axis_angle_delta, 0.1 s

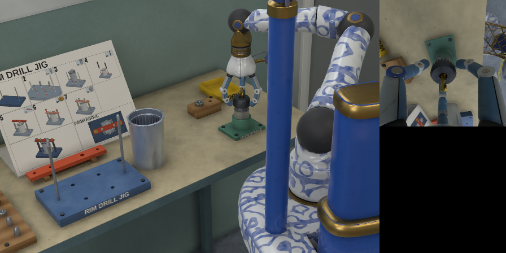R 487 69 108, -1 -1 -100, -94 34 0, 61, tips 0 -39 146, 33 20 147, -34 19 146. Base. Camera -1132 553 982, 85 -17 -50, -22 -98 -5

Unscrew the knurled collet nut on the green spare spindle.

position: 0.0 0.0 0.1; rotation: 0.00 0.00 -1.00 29.5; gripper: 6.2; index: 0.0 0.0 0.0; middle: 0.0 0.0 0.0
base: 0.0 0.0 0.0
